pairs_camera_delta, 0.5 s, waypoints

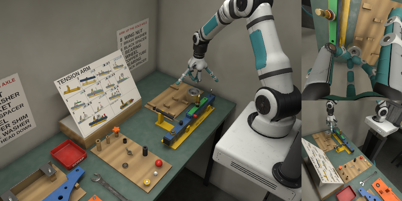R 249 -114 1421, -2 79 61, -15 -61 78, 5, tips 0 -17 133, 110 -36 132, 7 2 135, -6 2 135, -112 -37 129. Base. Camera 953, 2 -79 -61

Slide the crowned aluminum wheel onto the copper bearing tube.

position x=+3 y=+3 z=+16 rotation rx=+0.0 ry=-0.8 rz=-0.6 grip=+18 thumb thumb_x=+0 thumb_y=-2 thumb_z=+0 index index_x=+2 index_y=-1 index_z=-2 middle middle_x=+7 middle_y=+13 middle_z=-2 ring ring_x=-9 ring_y=+14 ring_z=-1 little little_x=+0 little_y=+0 little_z=+0 | base forward=+0 left=+0 turn_left=+0.0
